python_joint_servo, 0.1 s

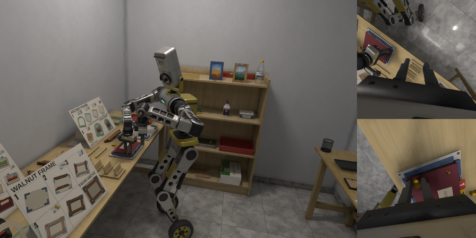R joints 72 -6 -88 78 -109 90 33, 381 113 47, 0 0 -100, 78 -63 0, 24. L joints 77 86 -60 110 110 -103 17, 338 368 237, -5 -26 -97, 19 95 -26, 36. Torso joints 399. Base. Camera 611 1634 846, -34 -88 -34, -94 34 6
right.servo_j([1.255, -0.104, -1.538, 1.362, -1.894, 1.569, 0.568])
right.gripper.move(0.024)
left.servo_j([1.351, 1.499, -1.045, 1.918, 1.926, -1.791, 0.297])
left.gripper.move(0.036)
torso.move(0.399)
base.move(0.000, 0.000, 0.000)

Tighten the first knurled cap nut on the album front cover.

right.servo_j([1.202, -0.108, -1.481, 1.358, -1.959, 1.616, 1.019])
right.gripper.move(0.000)
left.servo_j([1.348, 1.501, -1.047, 1.920, 1.924, -1.786, 0.295])
torso.move(0.400)
